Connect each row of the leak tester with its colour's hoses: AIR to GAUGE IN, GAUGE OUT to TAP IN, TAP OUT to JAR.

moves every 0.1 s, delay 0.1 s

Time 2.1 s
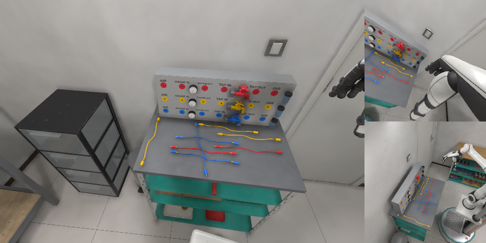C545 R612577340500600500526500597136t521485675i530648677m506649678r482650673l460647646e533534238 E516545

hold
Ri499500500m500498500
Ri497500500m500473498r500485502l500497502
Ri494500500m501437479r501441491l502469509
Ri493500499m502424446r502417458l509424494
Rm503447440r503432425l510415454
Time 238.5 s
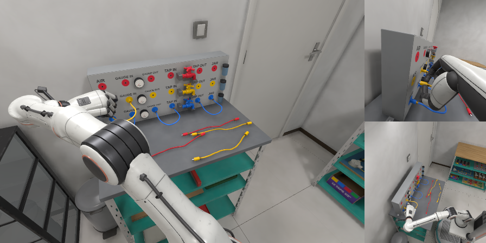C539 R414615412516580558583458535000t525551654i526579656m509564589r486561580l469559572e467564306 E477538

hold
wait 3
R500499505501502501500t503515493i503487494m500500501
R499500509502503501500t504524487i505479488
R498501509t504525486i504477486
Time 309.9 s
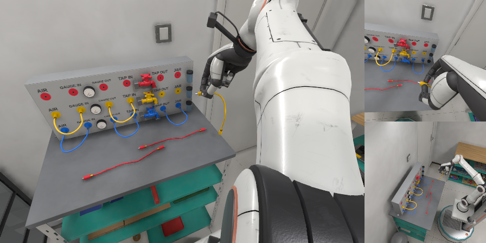C539 R515575381464592487505516599000t525552654i526579657m509564589r486561579l469559572e519536257 E477538

R490498509499525494500
R488499509500525495500
R486501508501524495500
R484502505502524494500
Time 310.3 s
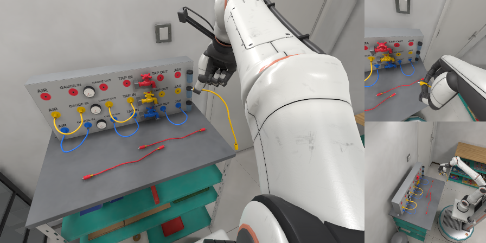C539 R510575385468595498542516589000t525552654i526579657m509564589r486561579l469559572e523537254 E477538

R482502503504524494500
R482502502506524495500
R483502502508524495500
R484502505510523495500
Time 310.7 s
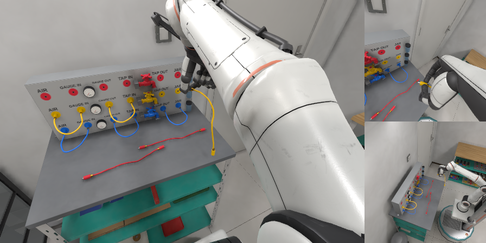C539 R503576387478597514572506569000t525552654i526579657m509564589r486561579l469559572e528537255 E477538

R483502510512522495500
R483506521513521494500
R483512532514519492500
R486522544513515490500
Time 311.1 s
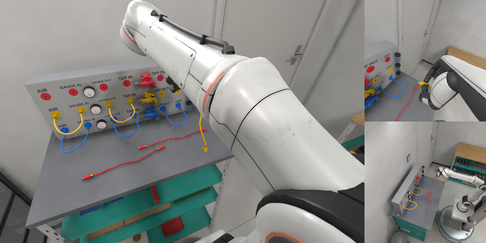C539 R497577395495593538590488541000t525552654i526579657m509564589r486561579l469559572e525535267 E477538

R492530551511512489500
R500537553509508488500
R506541552508504486500
R510543550508500484500
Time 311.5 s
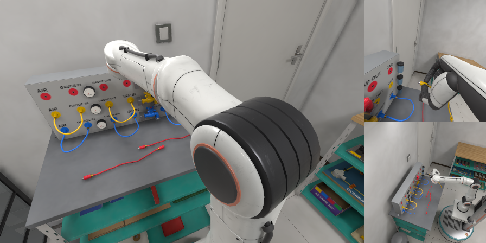C539 R495589416518584551591467524000t525552654i526579657m509564589r486561579l469559572e512537288 E477538

R511544547509497483500
R509544540509493483500
R506542532507490482500
R504532520505491484500
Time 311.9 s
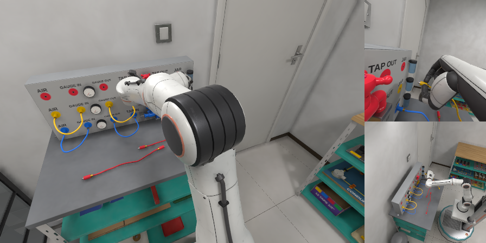C539 R499607436533571562578443524000t525552654i526579657m509564589r486561579l469559572e504543303 E477538

R501521509504493486500
R500509501503495490500
R500504498502498493500
Rt501512494i502490495
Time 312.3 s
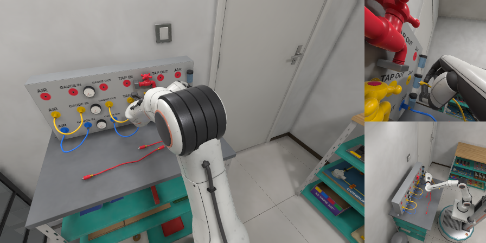C539 R499614440539561569564428528000t525552654i526579657m509564589r486561579l469559572e501545307 E477538

R501500499500500499500t500508496i501493497
Rt500506497i501495498
hold
hold
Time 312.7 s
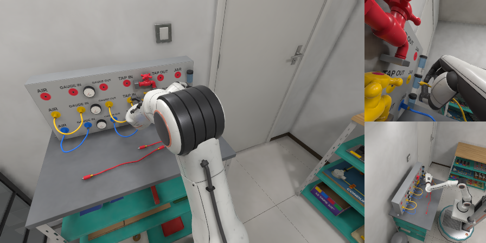C539 R499614440540560569562426528000t525552654i526580657m509564589r486561579l469559572e501546308 E477538

Ri501494497
hold
R502499500
hold
R502499499
